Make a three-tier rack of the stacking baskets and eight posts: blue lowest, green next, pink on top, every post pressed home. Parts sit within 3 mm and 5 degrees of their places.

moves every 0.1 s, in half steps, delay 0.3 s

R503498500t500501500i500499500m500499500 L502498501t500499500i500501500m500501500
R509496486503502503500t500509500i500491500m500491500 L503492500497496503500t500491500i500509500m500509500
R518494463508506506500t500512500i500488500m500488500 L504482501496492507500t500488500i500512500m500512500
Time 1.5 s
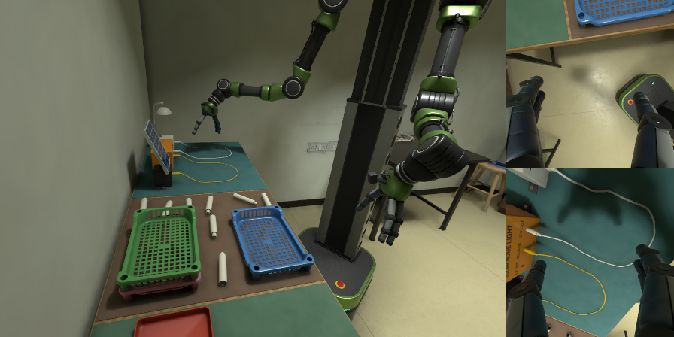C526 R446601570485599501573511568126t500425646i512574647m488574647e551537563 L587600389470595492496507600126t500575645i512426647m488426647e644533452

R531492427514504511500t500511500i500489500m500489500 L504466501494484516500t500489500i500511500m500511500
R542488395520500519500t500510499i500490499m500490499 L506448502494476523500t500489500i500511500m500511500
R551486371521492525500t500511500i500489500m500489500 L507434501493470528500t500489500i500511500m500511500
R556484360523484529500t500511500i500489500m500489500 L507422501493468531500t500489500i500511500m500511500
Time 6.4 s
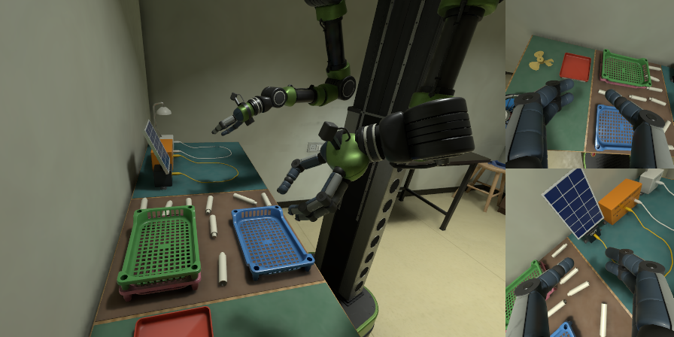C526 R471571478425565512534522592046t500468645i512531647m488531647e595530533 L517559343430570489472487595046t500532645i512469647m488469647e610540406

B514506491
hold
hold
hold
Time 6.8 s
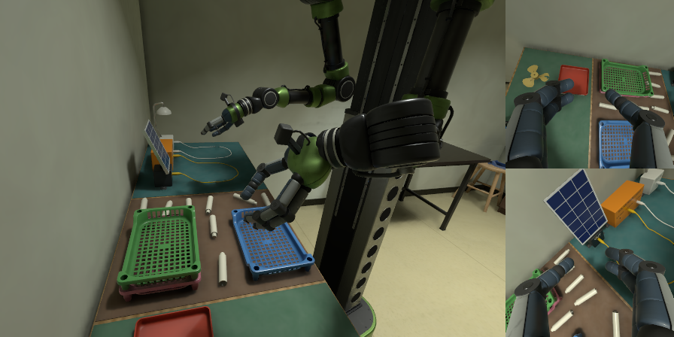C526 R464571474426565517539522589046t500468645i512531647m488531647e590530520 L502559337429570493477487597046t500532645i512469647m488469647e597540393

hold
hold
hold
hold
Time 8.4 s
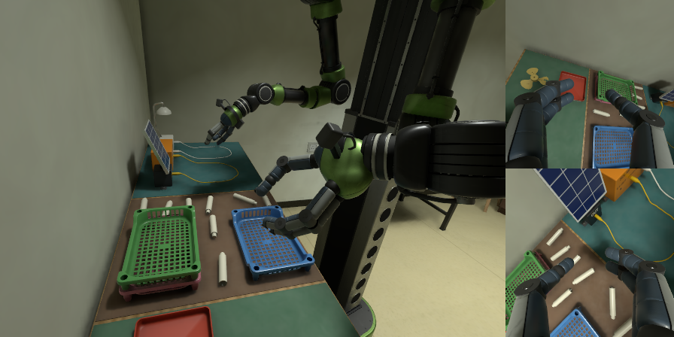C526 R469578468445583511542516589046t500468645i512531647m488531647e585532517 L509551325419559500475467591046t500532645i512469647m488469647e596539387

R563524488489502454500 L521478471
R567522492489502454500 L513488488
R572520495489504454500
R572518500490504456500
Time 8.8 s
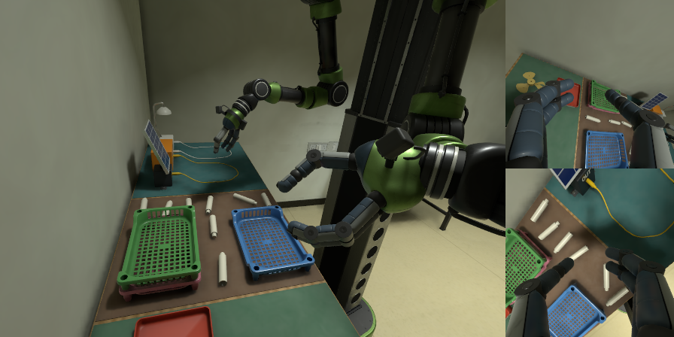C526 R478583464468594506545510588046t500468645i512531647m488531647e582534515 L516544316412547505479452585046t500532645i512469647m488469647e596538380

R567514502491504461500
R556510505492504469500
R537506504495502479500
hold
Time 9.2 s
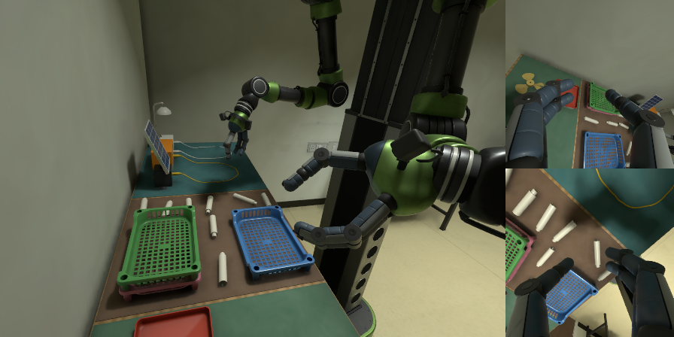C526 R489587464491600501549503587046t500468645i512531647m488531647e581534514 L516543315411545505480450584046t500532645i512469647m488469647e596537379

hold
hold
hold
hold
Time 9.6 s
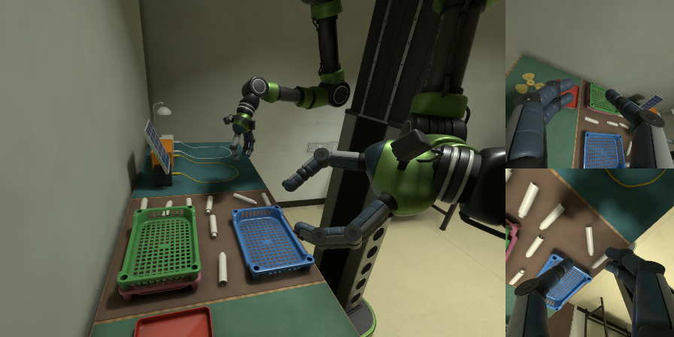C526 R495588464503600498550500587046t500468645i512531647m488531647e583534513 L517543315411545505479450584046t500532645i512469647m488469647e596537379

hold
R502502501 L501502503
R502514501e499514502 L502512501e499514497
R502530501e499532502 L501530503e499530497
R501548503e500546500 L501548503e501546498
R501562503e500554500 L501562503e500554500
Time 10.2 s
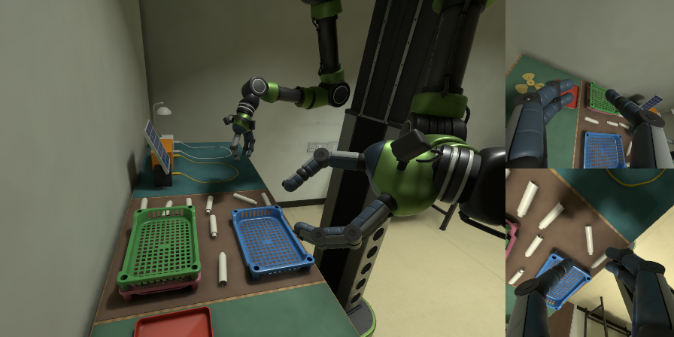C526 R495588464503600498550500587046t500468645i512531647m488531647e582534513 L516544315411545505479450584046t500532645i512469647m488469647e596537379

R501566503e500556500 L501566503e500556500
R501562503e500556500 L501562503e500556500
R501556503e500556500 L501556503e500556500
R501554503e500556500 L501552503e501556498
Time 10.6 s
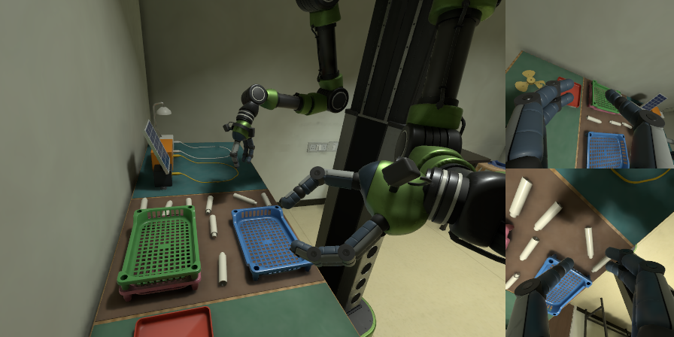C526 R495596464503600498550500587046t500468645i512531647m488531647e582540513 L516551315411545505479450584046t500532645i512469647m488469647e596543379

R501554503e500556500 L503552503e501556498
R501556503e500556500 L501552503e501556498
R502554501e500556500 L501554503e501556498
R502550501e500556500 L501548503e499556497
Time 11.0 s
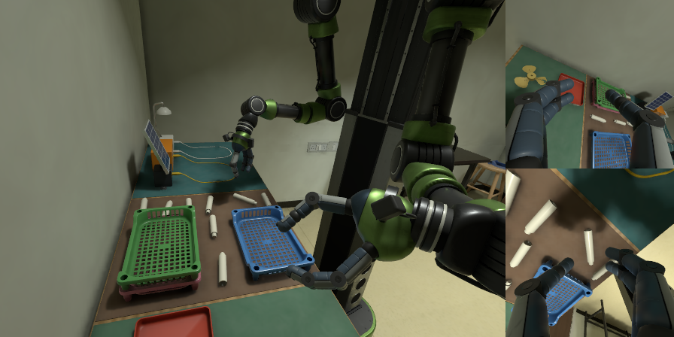C526 R495605464503600498550500587046t500468645i512531647m488531647e582549513 L516561315411545505479450584046t500532645i512469647m488469647e596552379

R502538501e500554500 L501538503e499554497
R501524503
hold
hold
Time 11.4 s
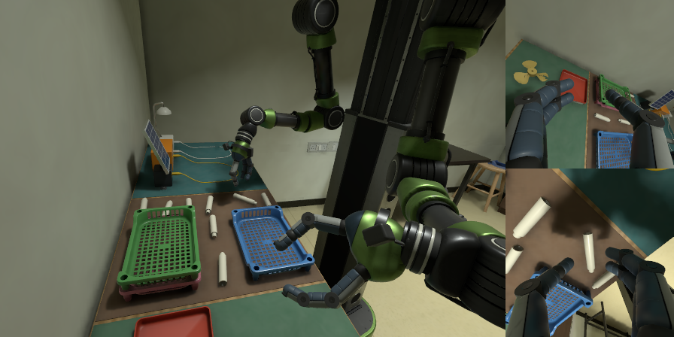C526 R495614464503600498550500587046t500468645i512531647m488531647e582557513 L516569315411545505479450584046t500532645i512469647m488469647e596561379

hold
hold
hold
R500514500t500505500i500495500m500495500
R500526500
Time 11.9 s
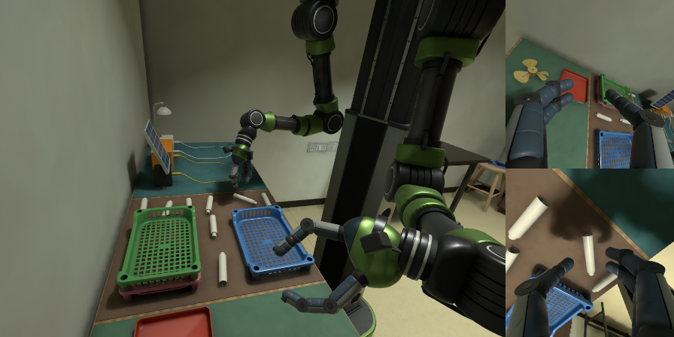C526 R495616464503600498550500587046t500468645i512531647m488531647e583562513 L516571315411545505479450584046t500532645i512469647m488469647e596565379

R500538500t500505500i500495500m500495500
R498542499t500505500i500495500m500495500
R500546500t500505500i500495500m500495500
R500546500t500505500i500495500m500495500
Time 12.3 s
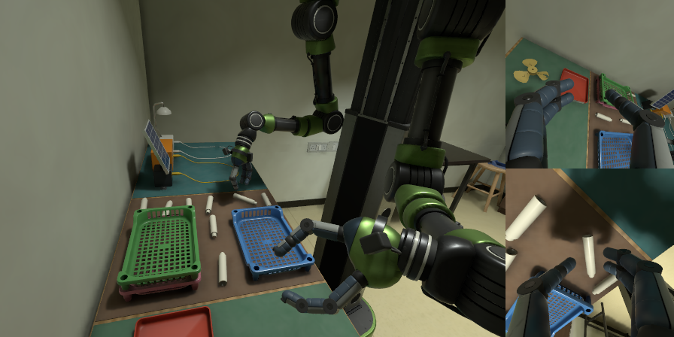C526 R495618464503600498550500587038t500472645i512527647m488527647e582562513 L516571315411545505479450584046t500532645i512469647m488469647e596565379

R501546503t500505500i500495500m500495500
R501542503t500505500i500495500m500495500
R501536503t500505500i500495500m500495500
R501526503t500505500i500495500m500495500
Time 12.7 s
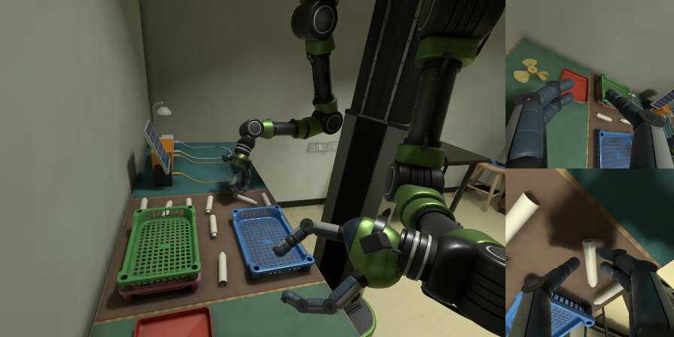C526 R495625463503600498550500587027t500477645i512522647m488522647e582562512 L516571315411545505479450584046t500532645i512469647m488469647e596565379

R502516501t500505500i500495500m500495500
R502508501t500501500i500499500m500499500
Rt500509496i500492497m500492497
Rt500519491i500484493m500484493
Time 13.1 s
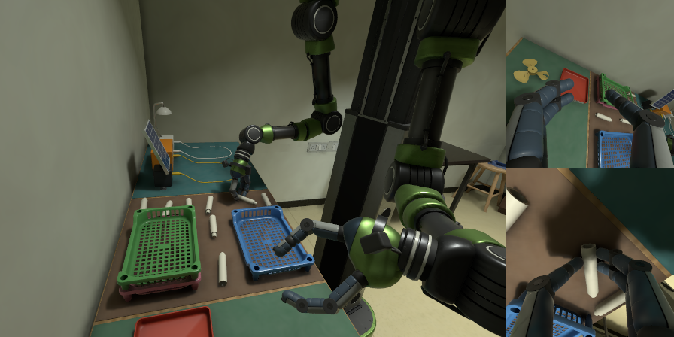C526 R495631463503600498550500587017t500483646i512517647m488517647e581562512 L516571315411545505479450584046t500532645i512469647m488469647e596565379

Rt500525487i500479491m500479491
hold
Ri500479491m500479491
hold
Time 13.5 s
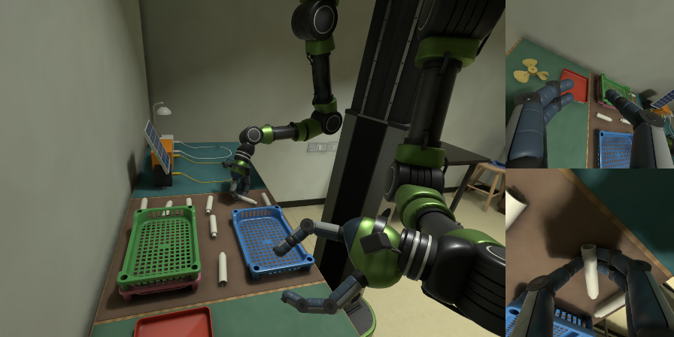C526 R495631463503600498550500587014t500484645i512516646m488516646e581563512 L516571315411545505479450584046t500532645i512469647m488469647e596565379

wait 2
R501496503
R501490503
R499478504499500504500
R496466505497500509500
R490458505493498521500
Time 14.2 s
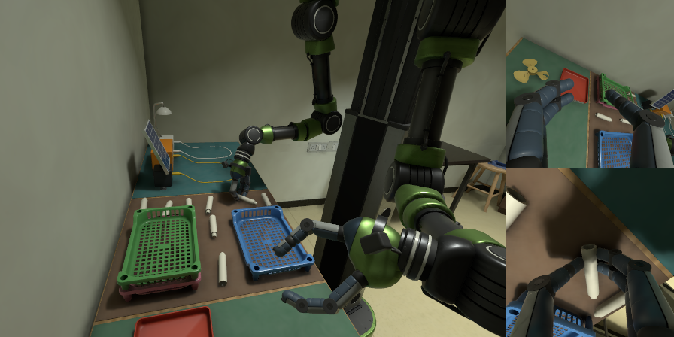C526 R495631463503600498550500587014t500485644i512516646m488516646e581563512 L516571315411545505479450584046t500532645i512469647m488469647e596565379

R485454501489492532500
R483452488487486542500
R485454476489480545500
R489454460489476545500
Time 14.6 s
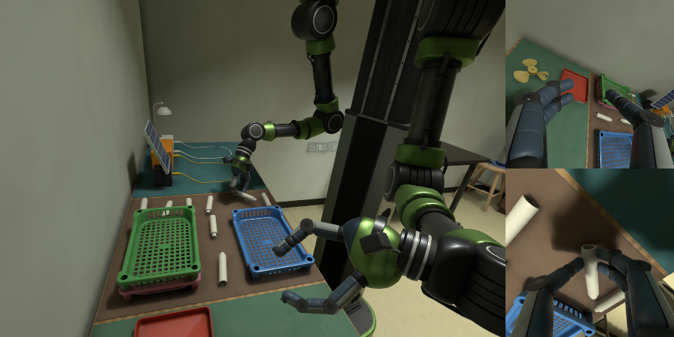C526 R494626463497600496549505587014t500485644i512516646m488516646e583562513 L516571315411545505479450584046t500532645i512469647m488469647e596565379

R493456449490472545500
R499458438491468543500
R501458430492466542500
R506460424492466542500
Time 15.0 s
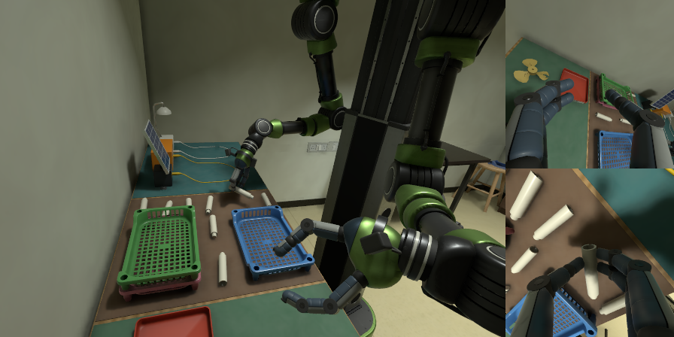C526 R491619459475596488537521591014t500485644i512516646m488516646e589558517 L516571315411545505479450584046t500532645i512469647m488469647e596565379

R508462418490466539500
R512464411490466541500
R512464405490466541500
R517464398490466541500
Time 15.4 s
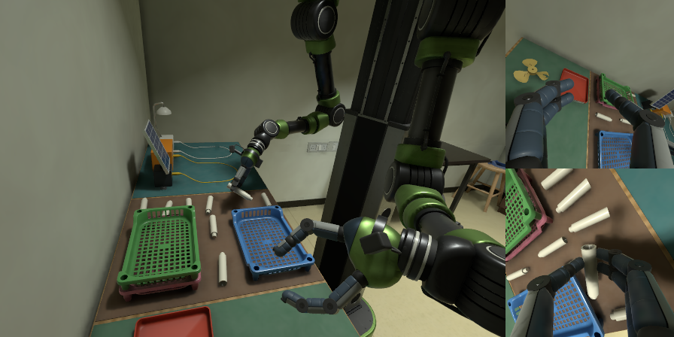C526 R490612448456587478514531594014t500485644i512516646m488516646e588557524 L516571315411545505479450584046t500532645i512469647m488469647e596565379

R519466392490468541500
R522466385489470543500t500522489
R524466379487470544500
R530470373487474544500
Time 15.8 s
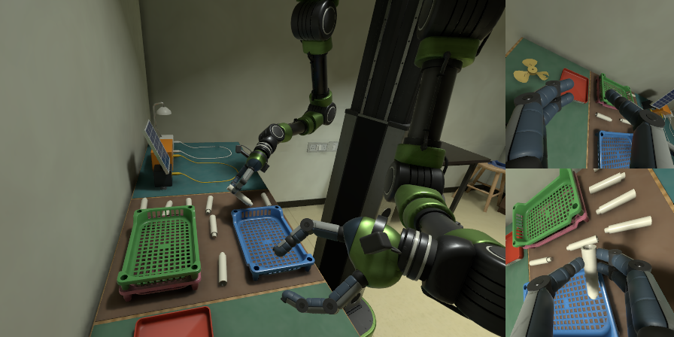C526 R492607432444575465489536593014t500485644i512516646m488516646e580558531 L516571315411545505479450584046t500532645i512469647m488469647e596565379

R534472368488476547500
R538476363489482549500
R541478360491486550500
R545484361493490550500
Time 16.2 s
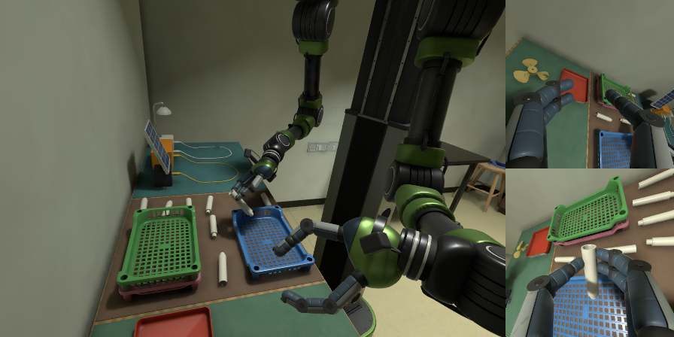C526 R495602413434557451467536587014t500485644i512516646m488516646e568561531 L516571315411545505479450584046t500532645i512469647m488469647e596565379

R547490366495494551500
R549498377500500553500
R550504393505506553500
R548514413510510550500
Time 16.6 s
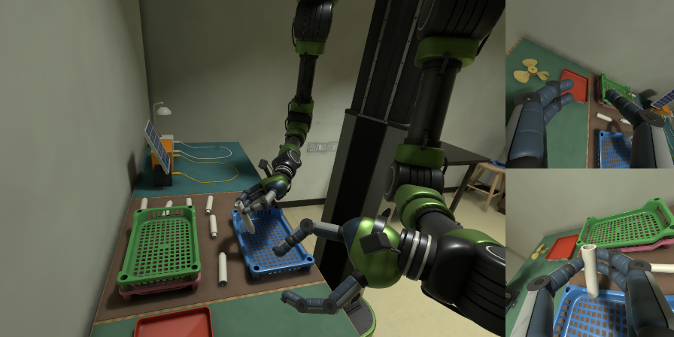C526 R501599391425535443451529582014t500485644i512516646m488516646e556566521 L516571315411545505479450584046t500532645i512469647m488469647e596565379

R543520432513512547500
R533528454512510538500 L501498503
R524532473510508527500
R513526488505504515500
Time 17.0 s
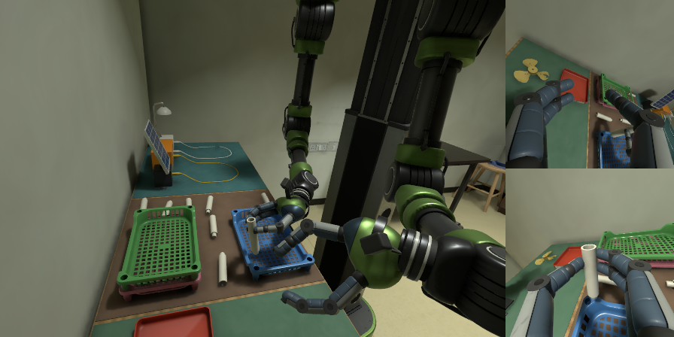C526 R508599374417514446448513584014t500485644i512516646m488516646e550569503 L516571315411545505479450584046t500532645i512469647m488469647e596565379

R508514496
hold
hold
hold
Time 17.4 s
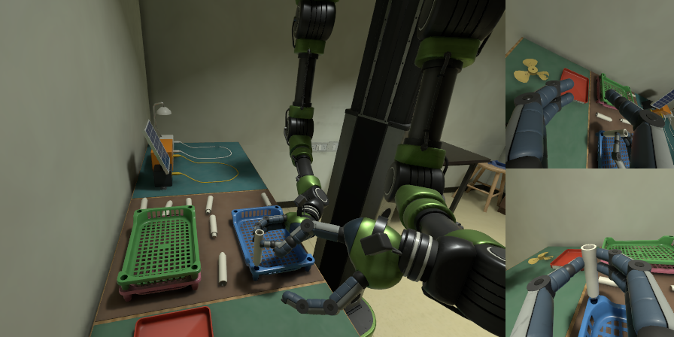C526 R511604369413504451451501587014t500485644i512516646m488516646e550569492 L517571315411545505479450584046t500532645i512469647m488469647e596565379

hold
hold
R499498502
R497498503
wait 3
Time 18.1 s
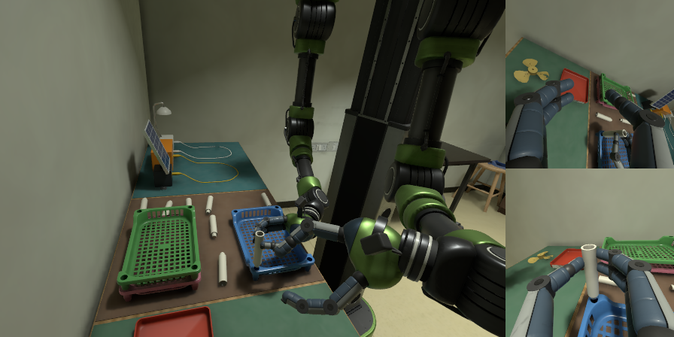C526 R512604369413503450450500587014t500485644i512516646m488516646e550569491 L516571315411545505479450584046t500532645i512469647m488469647e596565379

Rt500521490i500478490m500478490
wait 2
R504502501
R506504502501500503500
R506506502
R504508501
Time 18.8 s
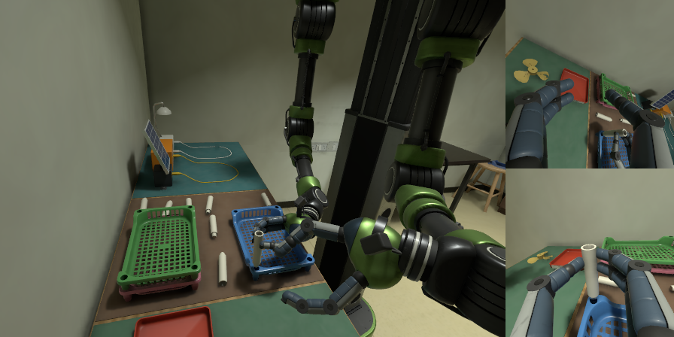C526 R511604369413503450450500587014t500485644i512516646m488516646e550569491 L516571315411545505479450584046t500532645i512469647m488469647e596565379

R501510503
R501512503
R501516503
R501520503
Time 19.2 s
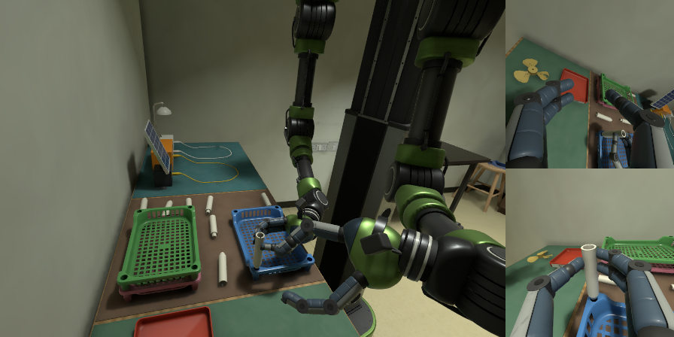C526 R512605369413503450450499587014t500485644i512516646m488516646e550568491 L516571315411545505479450584046t500532645i512469647m488469647e596565379

R501524503
R501524503
R501524503
R501528504
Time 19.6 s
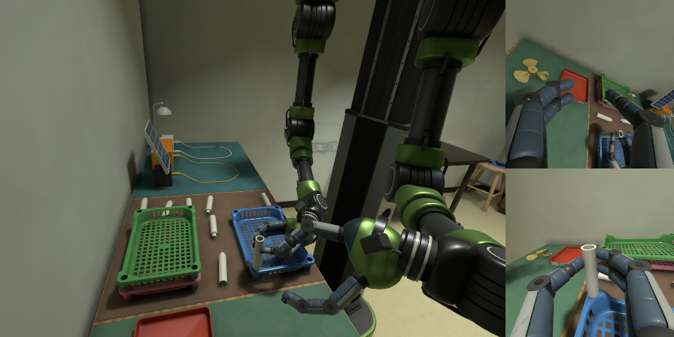C526 R512608369413503450450499587014t500485644i512516646m488516646e550568489 L516571315411545505479450584046t500532645i512469647m488469647e596565379

R501528504
R501524504t500523488i500480491m500480491
R500516506
R500506506
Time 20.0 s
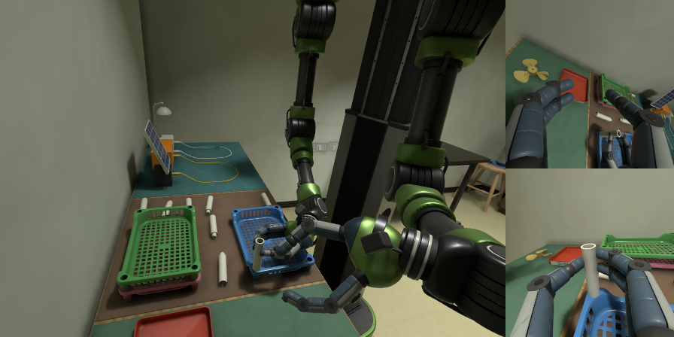C526 R512609368413501451451500587014t500485644i512516646m488516646e550568487 L517571315411545505480450584046t500532645i512469647m488469647e596565379

R500498506
R501492504
R501490504
hold
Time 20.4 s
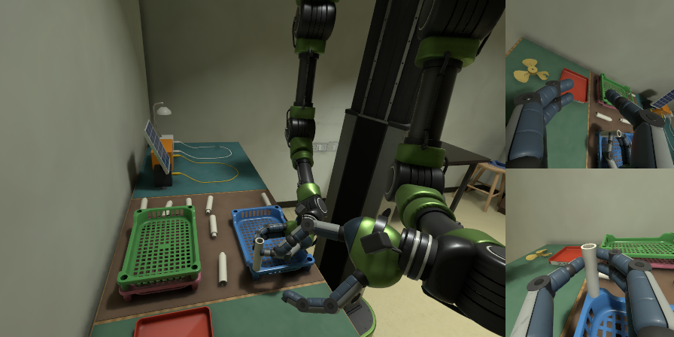C526 R512609368413501451451499587014t500485644i512516646m488516646e550568487 L517571315411545505479450584046t500532645i512469647m488469647e596565379

hold
hold
hold
R501498503
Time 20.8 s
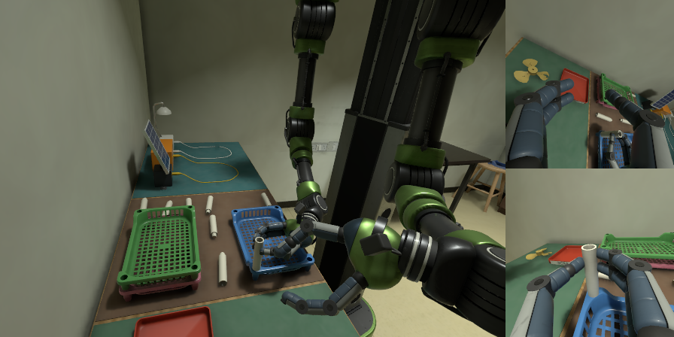C526 R512609369413503451451499587014t500485644i512516646m488516646e550568489 L516571315411545505479450584046t500532645i512469647m488469647e596565379

R501500503t500518492i500484494m500484494
R501504503t500506497i500494498m500495498
R501506503t500499500i500501500m500501500
Rt500498500i500502500m500502500
Rt500497500i500503500m500503500
Rt500497500i500504500m500504500
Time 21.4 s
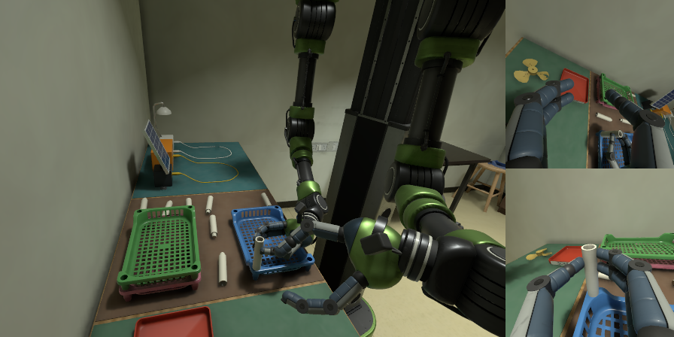C526 R512609369413503451451499587015t500484644i512516647m488516647e550568489 L516571315411545505479450584046t500532645i512469647m488469647e596565379

R503496503t500486501i500512500m500512500
R517486512499500497500t500488501
R533476520496502494500t500490501i500509500m500509500
R539470528490508486500
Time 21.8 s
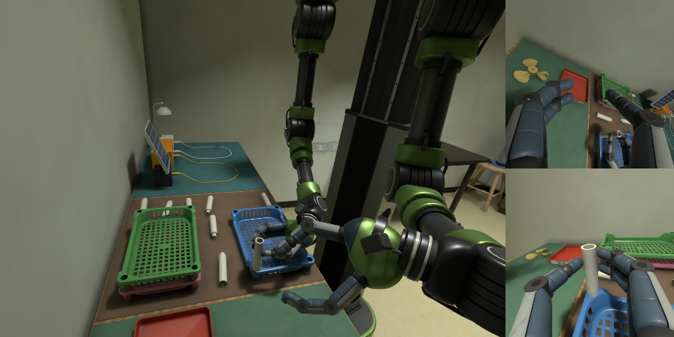C526 R512609369413503450450499587021t500481644i512519647m488519647e550568489 L517571315411545505479450584046t500532645i512469647m488469647e596565379

R533470533483516475500
R520472541480520467500t500499500
R506478549479524463500
R495482557480526461500
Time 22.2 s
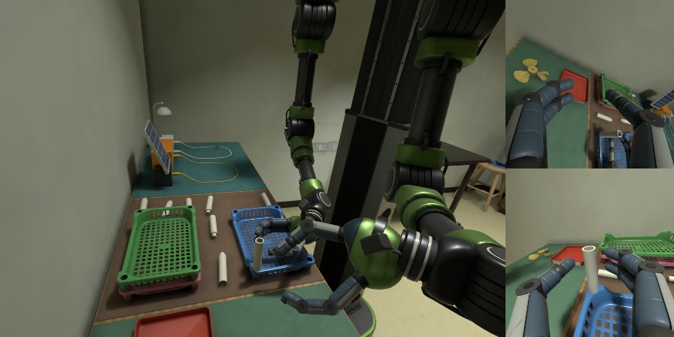C526 R515607371413505451452502587044t500469645i512530647m488530647e550569492 L516571315411545505479450584046t500532645i512469647m488469647e596565379

R486486565482528462500
R477490572482530462500
R468492578484532462500
R463494582486532461500
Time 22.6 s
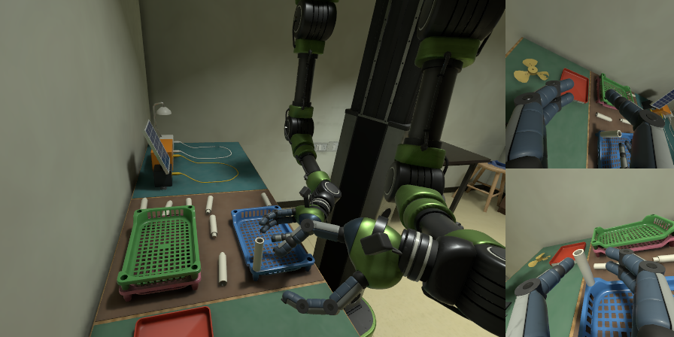C526 R517603378410517461464520591045t500468645i512531647m488531647e550569497 L517571315411545505479450584046t500532645i512469647m488469647e596565379

R457496585488532462500
R455498586488534462500
R453502585487534464500 L501498503
R451504585489536464500
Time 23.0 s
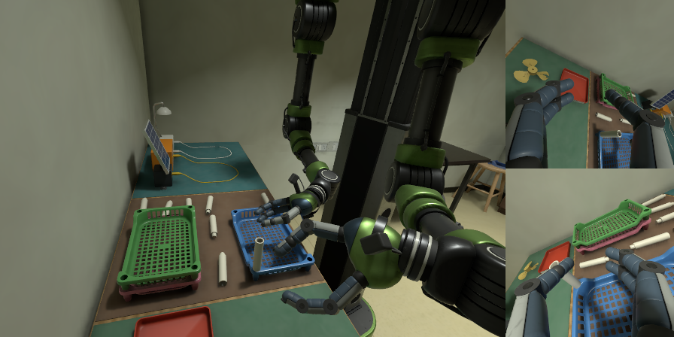C526 R513602389410533473485534593046t500468645i512531647m488531647e549569504 L516571315411545505480450584046t500532645i512469647m488469647e596565379

R451504585489536464500
R449506584489538464500
R448506581489538466500
R449508579490540467500
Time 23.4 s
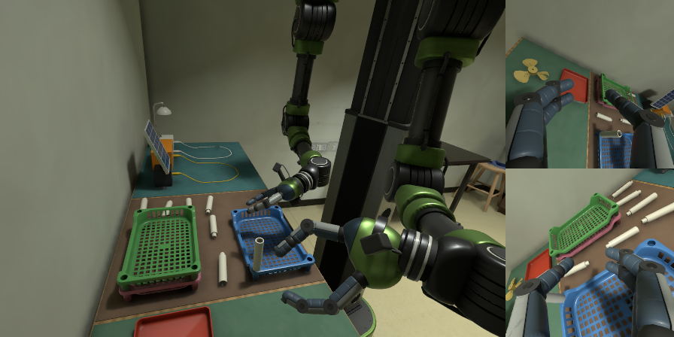C526 R506603401414548485506540592046t500468645i512531647m488531647e549568511 L516571315411545505479450584046t500532645i512469647m488469647e596565379

R449508578490540469500
R450512576490540469500
R451512572487540470500
R450512569487540472500
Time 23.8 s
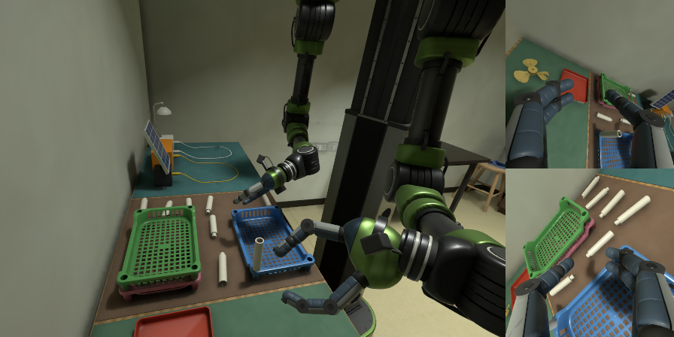C526 R497604415425566500535541584046t500468645i512531647m488531647e551567516 L517571315411545505479450584046t500532645i512469647m488469647e596565379

R453514568487540472500
R453514566487540472500
R455516563484540473500
R455516561484542473500
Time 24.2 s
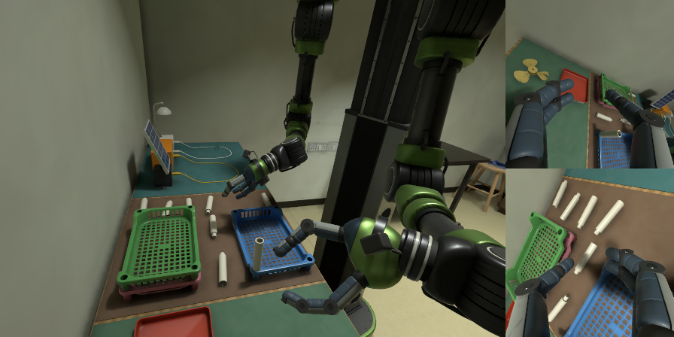C526 R489607427438578510559537572046t500468645i512531647m488531647e554567518 L517571315411545505479450584046t500532645i512469647m488469647e596565379

R456518559484542473500
R457518557481540474500
R457520555481540474500
R461522552480540474500
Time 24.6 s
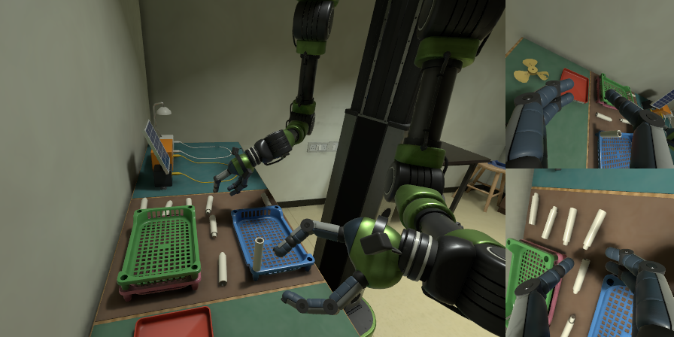C526 R482610437454588515578532554046t500468645i512531647m488531647e557567516 L517571315411545505479450584046t500532645i512469647m488469647e596565379

R462524548480538474500
R465526545478538473500
R466528541476536472500
R470530536476536472500
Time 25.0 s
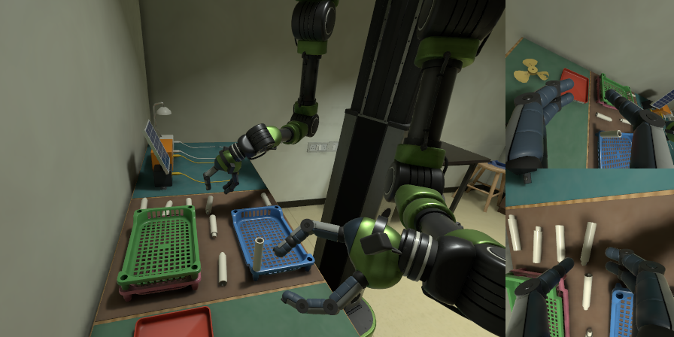C526 R475613445471595515592523532046t500468645i512531647m488531647e559568512 L517571315411545505479450584046t500532645i512469647m488469647e596565379

R475532529475532474500
R482534521478526478500
R489536513484518484500
R495526507491510490500
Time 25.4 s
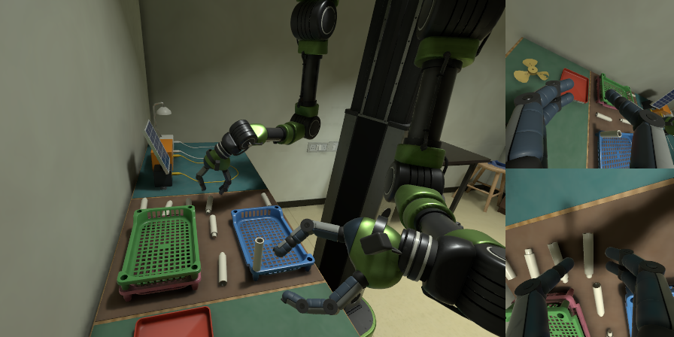C526 R470618451489599506599511510046t500468645i512531647m488531647e558568507 L516571315411545505479450584046t500532645i512469647m488469647e596565379

hold
R501506504498502499500
R501502503
hold
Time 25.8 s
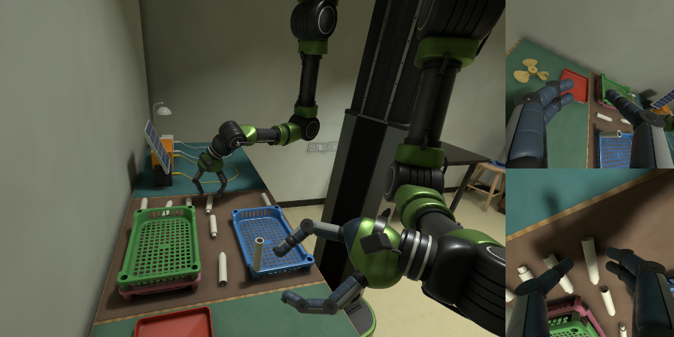C526 R468623453500600497600500498046t500468645i512531647m488531647e557568504 L516571315411545505479450584046t500532645i512469647m488469647e596565379

hold
R500512500t500504500i500495500m500495500
R500524500t500505500
R500532500t500505500i500495500m500495500
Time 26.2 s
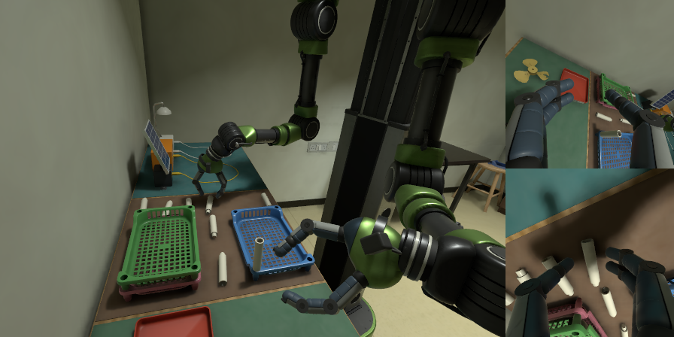C526 R468624454500600497600500497046t500468645i512531647m488531647e557568504 L517571315411545505479450584046t500532645i512469647m488469647e596565379

R501534503t500505500i500495500m500495500
R501530503t500505500i500495500m500495500
R501522503t500505500i500495500m500495500
R501514503t500505500i500495500m500495500
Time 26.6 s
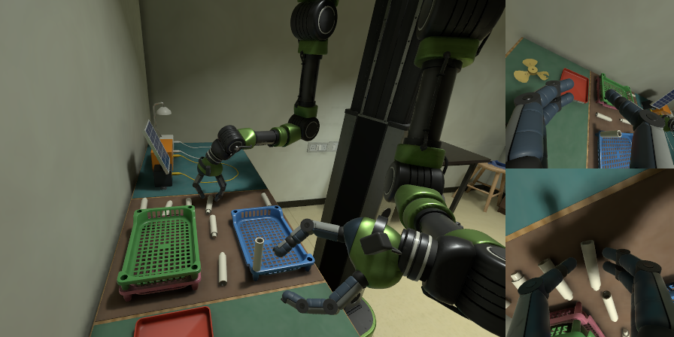C526 R468628453500600497600500497036t500473645i512526647m488526647e556568504 L516571315411545505479450584046t500532645i512469647m488469647e596565379

Rt500505500i500495500m500495500
Rt500505500i500495500m500495500
Rt500505500i500495500m500495500
Rt500505500i500495500m500498500
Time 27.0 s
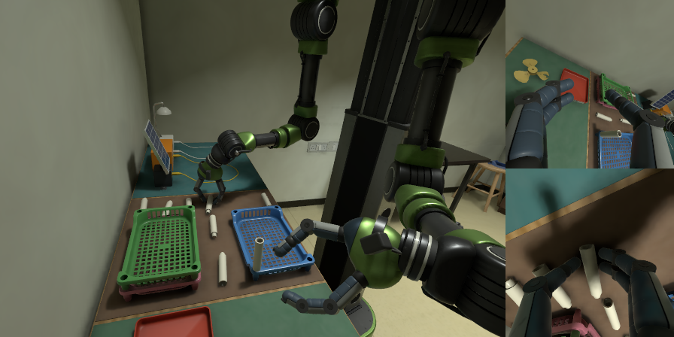C526 R468631454500600497600500497025t500479645i512520647m488520647e556569504 L516571315411545505479450584046t500532645i512469647m488469647e596565379

Rt500499500i500494500m500500499
Rt500505498i500496498m500494498
R502500501t500515493i500489495m500486495
Rt500525488i500483492m500480493
